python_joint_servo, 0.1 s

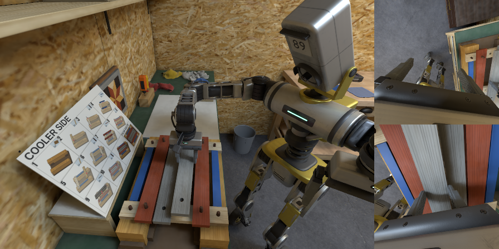R joints 85 35 -73 92 86 -104 3, 477 -159 201, -1 0 -100, 80 -60 0, 54. L joints 135 53 -104 98 -60 109 -106, 388 264 389, 0 0 -100, 46 -89 -1, 110. Torso joints 467. Base. Camera 729 268 737, -41 -69 -60, -85 52 -1
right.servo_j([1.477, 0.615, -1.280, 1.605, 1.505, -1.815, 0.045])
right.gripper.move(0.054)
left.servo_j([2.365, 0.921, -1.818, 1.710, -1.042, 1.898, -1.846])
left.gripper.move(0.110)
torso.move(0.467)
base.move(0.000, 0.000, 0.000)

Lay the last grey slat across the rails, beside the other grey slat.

right.servo_j([1.478, 0.607, -1.289, 1.603, 1.495, -1.801, 0.038])
right.gripper.move(0.040)
left.servo_j([2.362, 0.924, -1.819, 1.715, -1.043, 1.894, -1.845])
torso.move(0.469)
